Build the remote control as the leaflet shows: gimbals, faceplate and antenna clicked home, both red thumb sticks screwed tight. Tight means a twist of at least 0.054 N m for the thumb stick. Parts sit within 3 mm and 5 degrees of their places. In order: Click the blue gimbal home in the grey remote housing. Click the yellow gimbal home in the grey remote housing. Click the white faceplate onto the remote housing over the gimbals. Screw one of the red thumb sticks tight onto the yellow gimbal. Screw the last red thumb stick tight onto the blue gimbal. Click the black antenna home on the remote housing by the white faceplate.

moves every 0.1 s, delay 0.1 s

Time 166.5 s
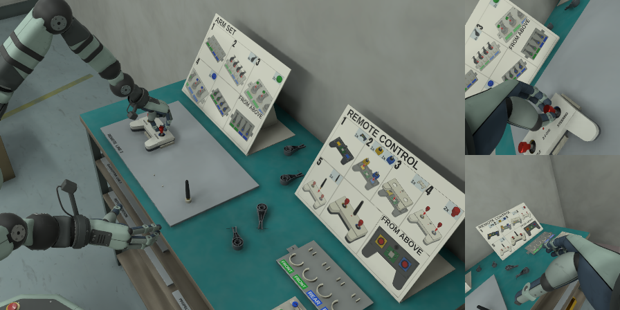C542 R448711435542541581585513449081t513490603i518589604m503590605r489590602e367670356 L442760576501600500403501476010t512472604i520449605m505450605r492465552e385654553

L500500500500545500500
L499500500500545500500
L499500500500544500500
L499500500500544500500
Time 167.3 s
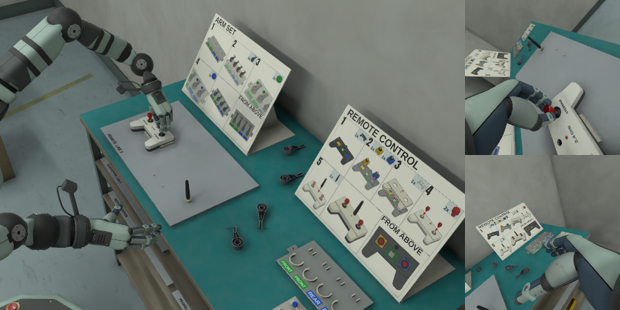C542 R448711435542541581585513449081t513490603i518589604m503590605r489590602e367670356 L442761575501600500450501587010t512472604i520449605m505450605r492465552e387674571

L499499499500543500500
L499500499501544500500
L499500500501543500500e507543504
L499499500500543500500
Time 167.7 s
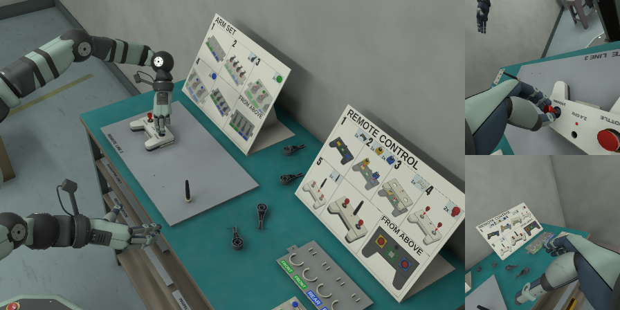C542 R448711435542541581585513449081t513490603i518589604m503590605r489590602e367670356 L443761576501600501511499599010t512472604i520449605m505450605r492465552e389693575

L498498499500542501500
L498498499500534501500
L498499499500524500500
L498499499500513500500
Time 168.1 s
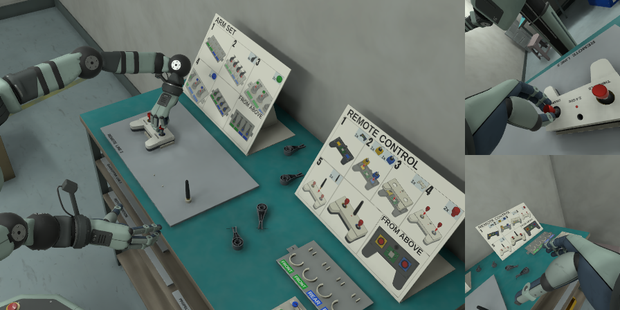C542 R448711435542541581585513449081t513490603i518589604m503590605r489590602e367670356 L443761575501600500557499582010t511472604i520448605m505450605r492465552e395701570

hold
L498499499500501500500
hold
hold
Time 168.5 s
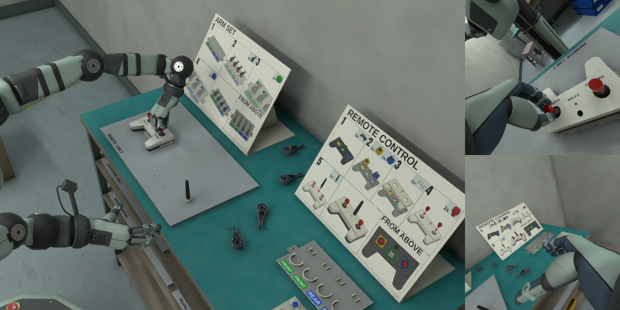C542 R448711435542541581585513449081t513490603i518589604m503590605r489590602e367670356 L443761575501600500561500579010t511472604i520448605m505450605r492465552e395701569

L498499500500502500500t501497500m500501500e502497498
L498498500500504500500t500499500i500501500e503496497
L498498499501504500500t500501500i500499500m500499500e503497496
L498499499e502499497
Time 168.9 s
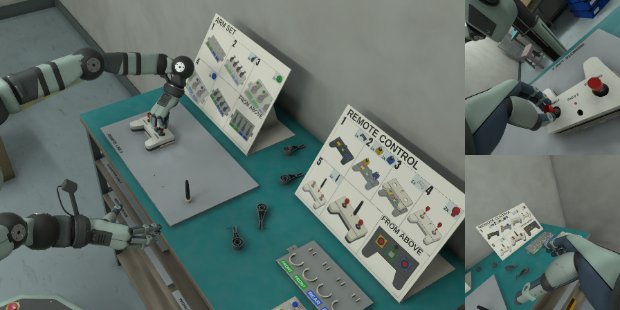C542 R448711435542541581585513449081t513490603i518589604m503590605r489590602e367670356 L443761575501600500564499577012t511473605i520448605m505449606r492465552e396700569

L499499499500492500500t500501500i500498500m500499500e498496502
L499499500500479500500t500501500m500499500
L498499500500464499500t500503500i500497500m500497500
L497499500500453499500t500505500i500496500m500495500r500500501
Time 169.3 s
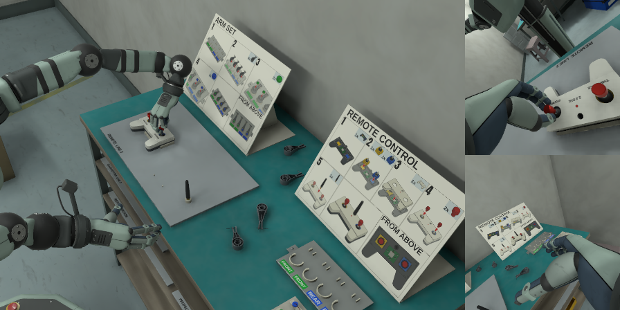C542 R448711435542541581585513449081t513490603i518589604m503590605r489590602e367670356 L443761576501600501540499591015t511474605i520446605m505447606r492465552e392695572

L498498499500448500500t501504500m500495500r500501502
L499498498499446500500r500501503
L499499498499446500500
L498499499500446500500r500500502
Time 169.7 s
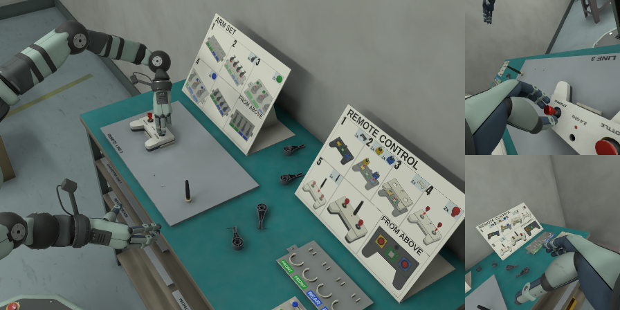C542 R448711435542541581585513449081t513490603i518589604m503590605r489590602e367670356 L443760575500600500465500594023t512478605i520443605m505443606r492466554e385678574

L498499500501446500500
L499499500501446500500e485463488
L499500500501446500500
L498500499501447500500
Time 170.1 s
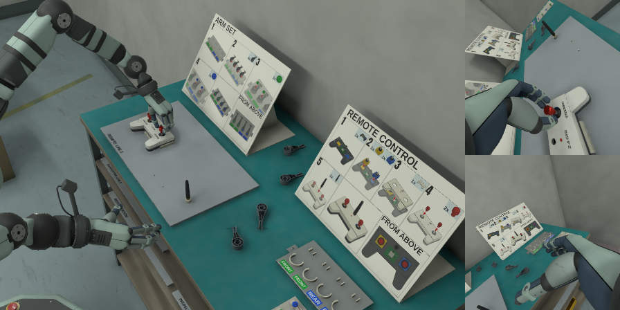C542 R448711435542541581585513449081t513490603i518589604m503590605r489590602e367670356 L442760576500600500409500541023t512478605i520443605m505443606r492466555e379661568

L499500499501447500500e505478472
L500500499500447500500
L500500499500446500500
L499499500501445500500
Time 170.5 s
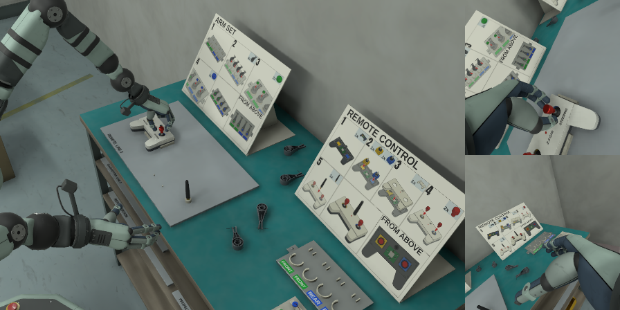C542 R448711435542541581585513449081t513490603i518589604m503590605r489590602e367670356 L442761576500600500406500465023t512478605i520443605m505443606r492466555e383654556

L499499500501446500500
L500499500501446500500
L500499500501445500500
L500499500501445500500
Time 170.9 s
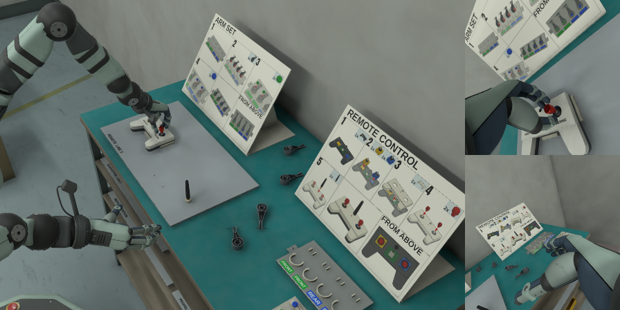C542 R448711434542541581585513449081t513490603i518589604m503590605r489590602e367670356 L442760576500600500458500409023t512478605i520443605m505443606r492466555e394656538

L500500500500445500500
L500500500500446500500
L499500500501446500500
L499499500501446500500
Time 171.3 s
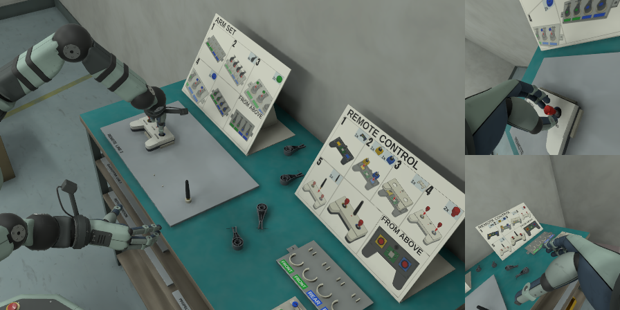C542 R448711434542541581585513449081t513490603i518589604m503590605r489590602e367670356 L443760575501600501535500406023t512478605i520443605m505443606r492466555e403667533

L499500500500446500500
L498500501500446500500
L499500500500446500500
L500499499499449499500e509552508
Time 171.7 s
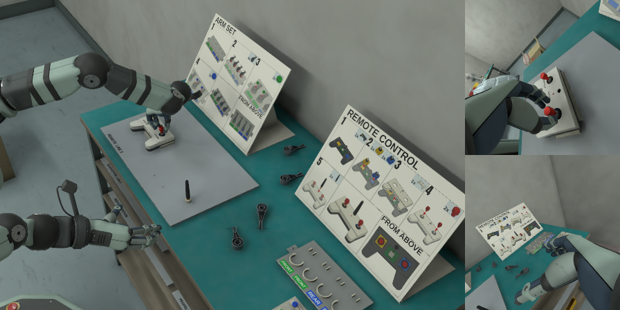C542 R448711434542541581585513449081t513490603i518589604m503590605r489590602e367670356 L442761576500600501591500459023t512478605i520443605m505443606r492466555e410688532

L500499498499458499500
L498498500499470500500
L498498499499484500500
L498498499
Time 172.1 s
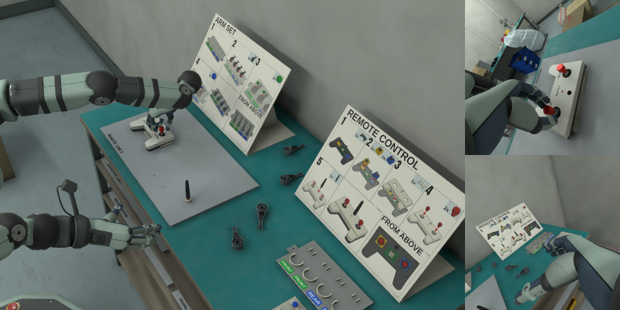C542 R448711435542541581585513449081t513490603i518589604m503590605r489590602e367670356 L443761575501600500600499504023t512478605i520443605m505443606r492466555e411698537

L498499499500499500500
hold
hold
L499499501t501498500i500502500m500502500e501497501
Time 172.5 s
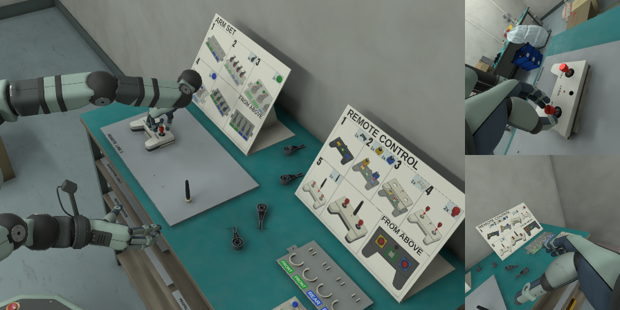C542 R448711434542541581585513449081t513490603i518589604m503590605r489590602e367670356 L443760575501600501600499505023t512478605i520443605m505443606r492466555e411699537

Lt501495500i500505500m500506500e499495502
L498499500i500505500
Lt500495500i500506500m500506500
Lt500496500i500506500m500506500
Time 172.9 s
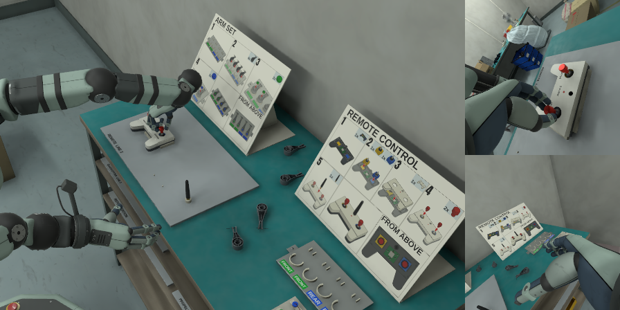C542 R448711435542541581585513449081t513490603i518589604m503590605r489590602e367670356 L443760575501600500600499505013t513474605i520448606m505448606r492466555e411696538

L499499500500502500500i500506500m500506500
L498499500500508500500t500498499i500502499m500502499
L498500499500517500500t500495498i499502499m500502498r500500499
L499500499500528500500r500500498
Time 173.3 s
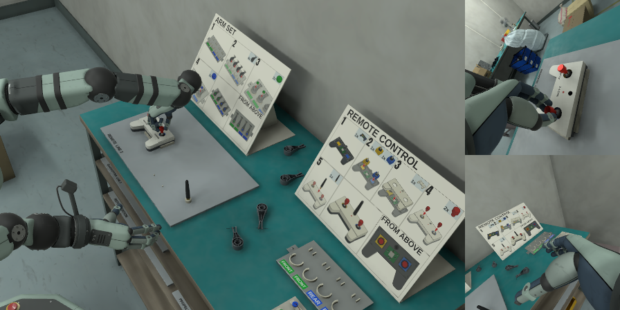C542 R448711435542541581585513449081t513490603i518589604m503590605r489590602e367670356 L443760575501600500600500493011t513474605i520450606m506450606r492466555e411694535

L499499499500537500500
L498499499500541500500t500496499r500500498
L498499499500542500500
L498499500500541500500e488463493
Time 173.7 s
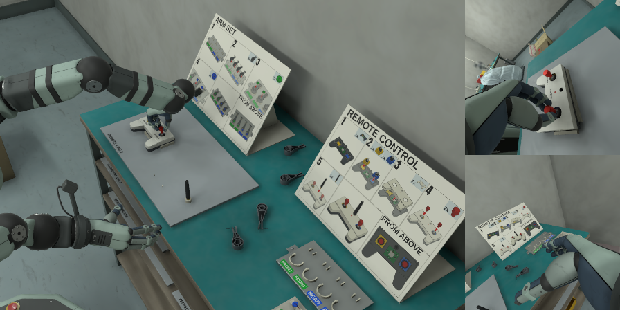C542 R448711434542541581585513449081t513490603i518589604m503590605r489590602e367670356 L443760575500600500580500440010t514473604i520450606m506450605r492466553e409680531

L499500501500541500500
L499500501500541500500
L499500500500541499500
L499500500499541499500
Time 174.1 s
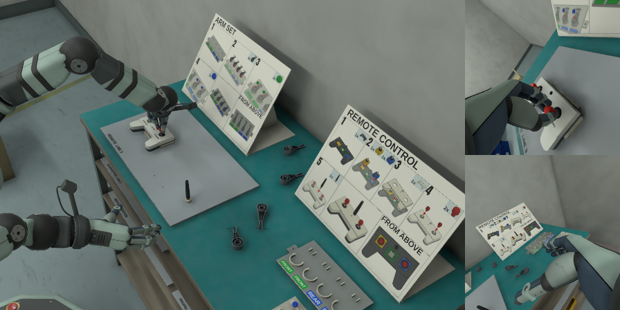C542 R448711434542541581585513449081t513490603i518589604m503590605r489590602e367670356 L443760575500600501532501405010t514473604i520450606m506450605r492466553e403666529

L498500501499541500500
L498500501500541500500
L499500501500541500500t498497499r500500499
L499500501500542500500
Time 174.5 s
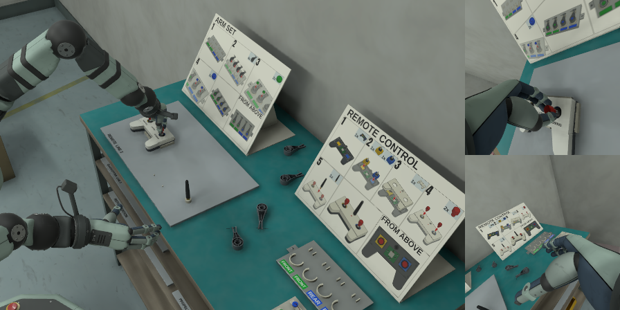C542 R448711434542541581585513449081t513490603i518589604m503590605r489590602e367670356 L443760575500600501473501404010t514473604i520449606m506450605r492466552e397658531

L498500501499541499500
L498500501499541499500
L499500501500541500500
L499500501500542500500
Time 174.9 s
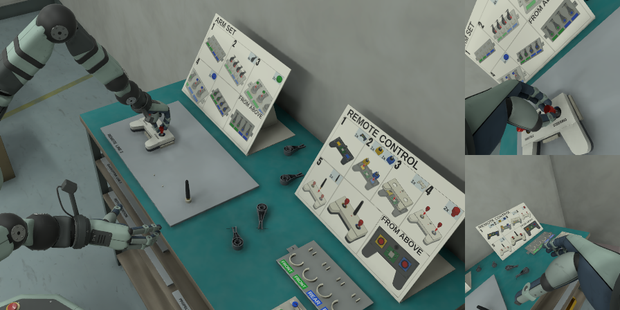C542 R448711435542541581585513449081t513490603i518589604m503590605r489590602e367670356 L442760575501600501423501436011t512473604i520449606m506450605r492466552e390653542

L498501501499542500500
L499500500499542500500
L499500500500540500500
L498500500500534500500
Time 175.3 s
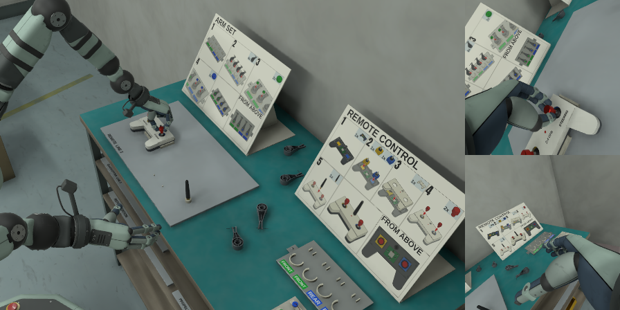C542 R448711435542541581585513449081t513490603i518589604m503590605r489590602e367670356 L442760576500600500401500490011t512473604i520449606m506450605r492466552e383655557

L498500500500524500500
L498500500500513500500
hold
L498500500500501500500
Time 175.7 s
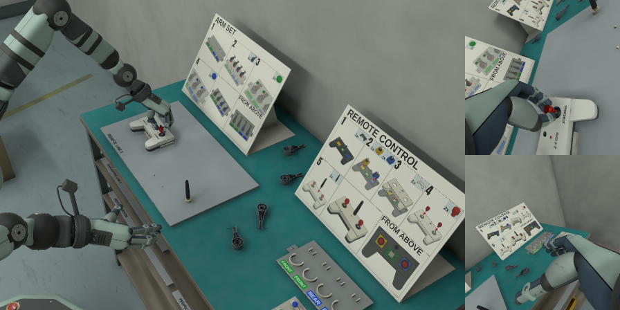C542 R448711435542541581585513449081t513490603i518589604m503590605r489590602e367670356 L442760576501600500401501513011t512473604i520449606m506450605r492466552e382657561

Lt501497500
hold
Lt501495499i500505498
L499500500t502487496i499508497m499507498
Lt503478491i498513495m499511495r500499498
Lt503475489i497514494m499513494r500500498
Lt502482493i498510496m500508496r500500498
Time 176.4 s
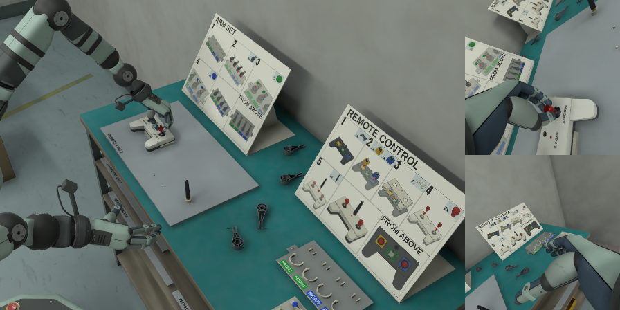C542 R448711435542541581585513449081t513490603i518589604m503590605r489590602e367670356 L442761576501600500401501513007t513471604i520451605m505451605r492465550e383657561

Lt502484494r500500498
hold
Lr500499498
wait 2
L499499499500503500500
L499499500500508500500
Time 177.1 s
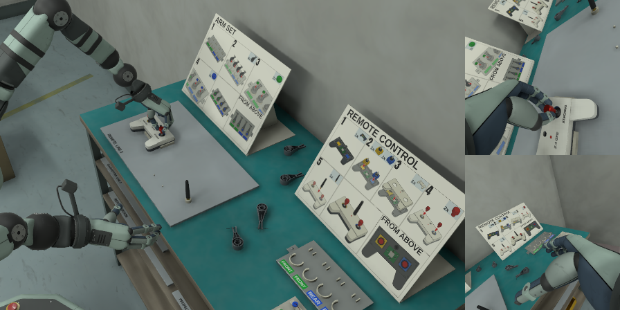C542 R448711435542541581585513449081t513490603i518589604m503590605r489590602e367670356 L442761576500600501401500515008t513471604i521451605m506451605r492465547e383658561

L499499500500513500500
L499499500500515500500
L499499500500514500500
L499499499500514500500
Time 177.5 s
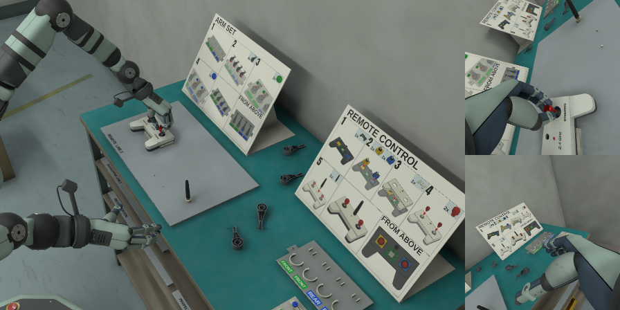C542 R448711435542541581585513449081t513490603i518589604m503590605r489590602e367670356 L442761576500600501406500534008t513471604i521451605m506451605r492465547e383660564

L499499499500514499500
L499499500500515499500
L499499500500515500500
L499499499500514500500
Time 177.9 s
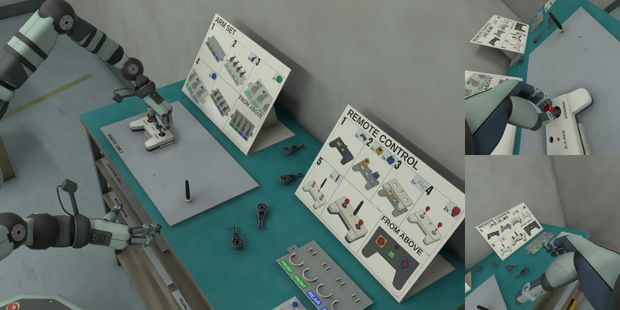C542 R448711435542541581585513449081t513490603i518589604m503590605r489590602e367670356 L442761576501600501415500553008t513471604i521451605m506451605r492465547e383664566

L499499499500514500500
L499499500500514500500
L499499500500512500500
L499499499500508500500
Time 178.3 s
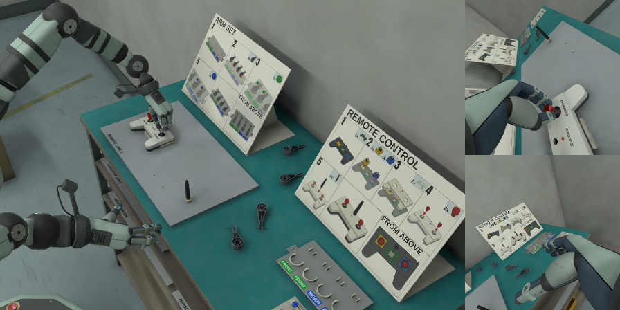C542 R448711435542541581585513449081t513490603i518589604m503590605r489590602e367670356 L442761576501600501427500568008t513471604i521451605m506451605r492465547e384667568

L499499499500506500500
L499499499500505500500
L499499499500500500500
hold
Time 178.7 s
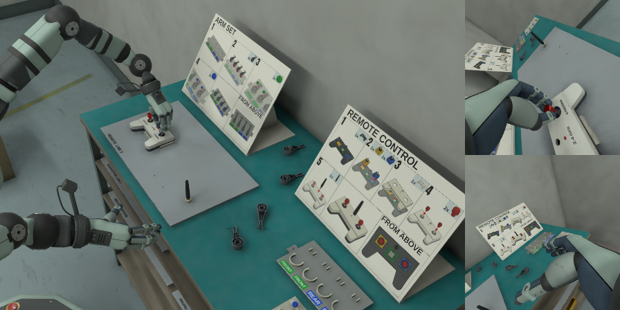C542 R448711435542541581585513449081t513490603i518589604m503590605r489590602e367670356 L442761576500600501431500572008t513471604i521451605m506451605r492465547e385668568

hold
hold
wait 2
L499499500500503500500
L499499500500508500500
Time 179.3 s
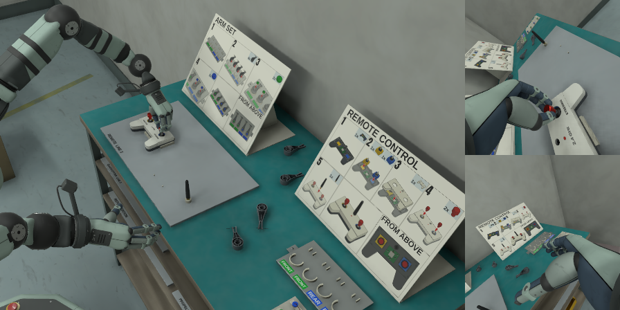C542 R448711435542541581585513449081t513490603i518589604m503590605r489590602e367670356 L442761576500600501430500572008t513471604i521451605m506451605r492465547e385668568

L499499500500512500500
L499499499500512500500t501483493i497510496m499507497r499499499
L499499499500511500500
L499499499500511499500
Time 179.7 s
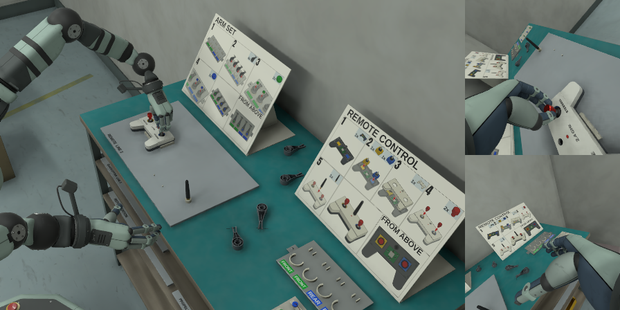C542 R448711435542541581585513449081t513490603i518589604m503590605r489590602e367670356 L442761576500600501442499582008t514471604i520450605m505452605r491464547e386672570

L499499500500509499500
L499499500500506500500
hold
hold
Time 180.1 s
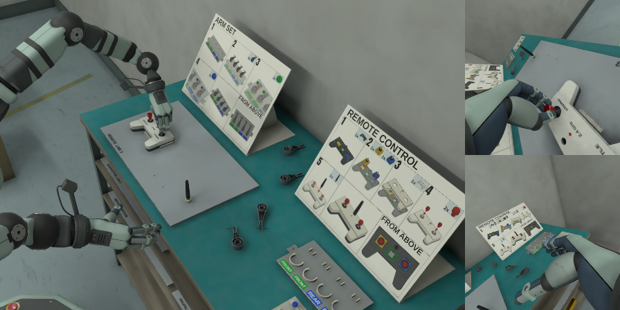C542 R448711435542541581585513449081t513490603i518589604m503590605r489590602e367670356 L443761576500600501452500588008t515471604i520449605m505452605r491464546e386674571

Lt498482493i498513495
Lt499480492i498514495m500507497
Lt499478490i498515494m500509496
Lt499476490i497516494
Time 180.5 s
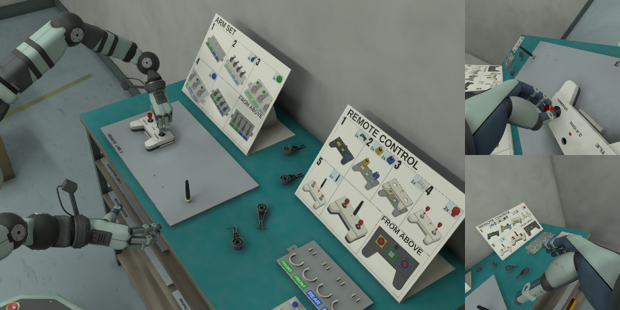C542 R448711435542541581585513449081t513490603i518589604m503590605r489590602e367670356 L442761576500600501452500588007t515471604i520450605m505452605r491464546e386674571

hold
Lt499478490i497514494
Lt499489496i499507497m500504498
Lt501500500i501500500m500501500
Lt500501500m500499500
L498499499i500499500
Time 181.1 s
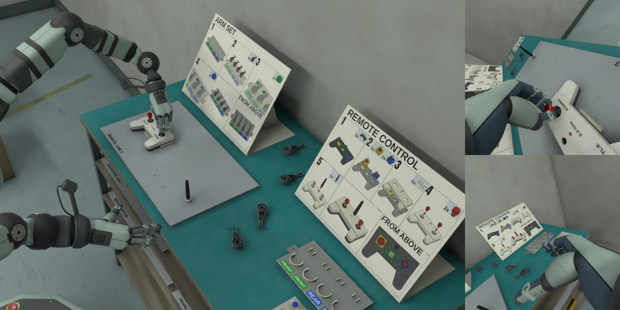C542 R448711435542541581585513449081t513490603i518589604m503590605r489590602e367670356 L443761576500600501452500588011t515473604i521448606m505451605r491464546e386674571

Lt499500499m500499499
Lt500501500i500499500m500498500
Lt499505500i500495500m500494500r500500501
Lt498507500i500494499m500492500r500501504
Lt498505500i499496500m500493500r501503505
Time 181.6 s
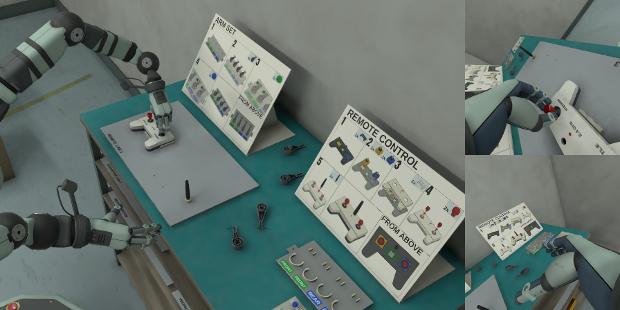C542 R448711435542541581585513449081t513490603i518589604m503590605r489590602e367670356 L442761576500600501452499588019t514476604i521444605m505445605r491464548e386674571

Lm500497500r501502506
Lr500501505
Lm500501500r500500504
hold
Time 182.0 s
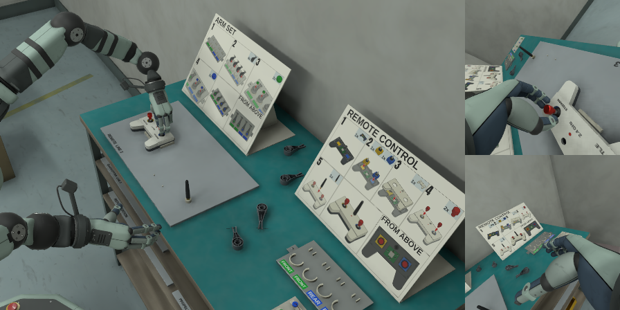C542 R448711435542541581585513449081t513490603i518589604m503590605r489590602e367670356 L442761576500600501452499588024t513479604i520443606m505442605r491466554e386674571

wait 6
Lt500499500i500503499m500502500
L499498499t500496500i500506499m500505500
Li500506500
Lt499496500m500505500
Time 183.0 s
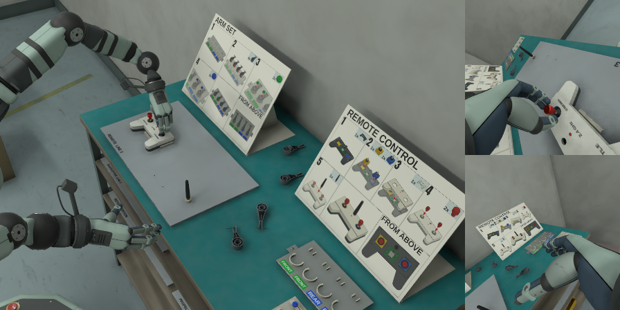C542 R448711435542541581585513449081t513490603i518589604m503590605r489590602e367670356 L442760576500600501452500588017t513476604i520447605m505446605r492466555e386674571

L499499499t499497500i500504500m500505500
Lt500497500i500506500m500505500
Lt500496500i500501500m500505500
Lt500499500i500501500m500501500
